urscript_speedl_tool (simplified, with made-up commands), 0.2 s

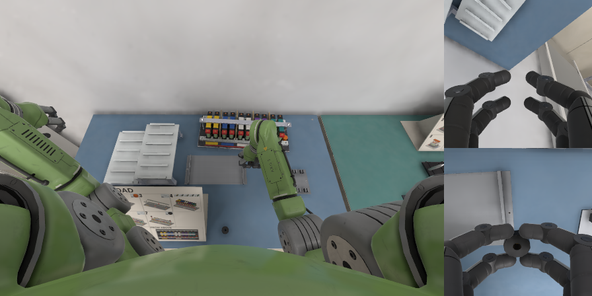R 130 730 309, -1 100 0, 100 1 -2, 5, tips 19 -11 130, 18 9 131, -18 9 130, -18 -10 131. L -519 440 303, -32 87 38, -76 0 -65, 17, tips 18 16 146, 18 -17 147, -18 -17 146, -18 16 146. Base. Head 0 62. Camera 823, 0 88 47, 100 0 0

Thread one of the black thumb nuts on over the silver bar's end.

right: speedl(in_tool([0.199, 0.179, -0.077, 0.01, -0.01, -0.16]), a=5)
right: rq_move(255)
right: set_thumb([-0.005, 0.000, 0.003])
right: set_index([0.000, 0.000, 0.000])
right: set_middle([0.000, 0.000, 0.000])
right: set_ring([0.000, 0.000, 0.000])
left: speedl(in_tool([0.000, 0.000, 0.000, 0.00, 0.00, 0.00]), a=5)
left: rq_move(221)
left: set_thumb([0.000, 0.000, 0.000])
left: set_index([0.000, 0.000, 0.000])
left: set_middle([0.000, 0.000, 0.000])
left: set_ring([0.000, 0.000, 0.000])
set_base([0.000, 0.000, 0.00])
set_head([0.00, 0.00])
